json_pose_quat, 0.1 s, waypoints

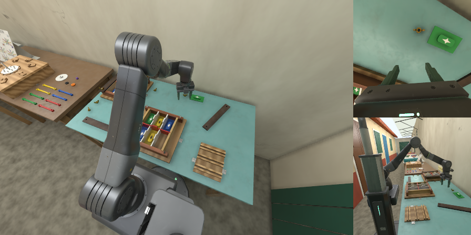R 23 -636 90, 0 1 -100, -86 -51 -1, 71. Base. Head -68 56. Camera -145 -69 710, 21 -52 -83, -93 -37 0
{"arm": {"position": [0.023, -0.636, 0.090], "rotation": [0.004, -0.868, 0.497, 0.001], "gripper": 0.071}, "base": [0.000, 0.000, 0.000], "head": [-1.193, 0.979]}

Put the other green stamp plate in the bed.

{"arm": {"position": [-0.024, -0.703, 0.078], "rotation": [-0.001, -0.783, 0.622, 0.002]}, "head": [-1.179, 0.975]}
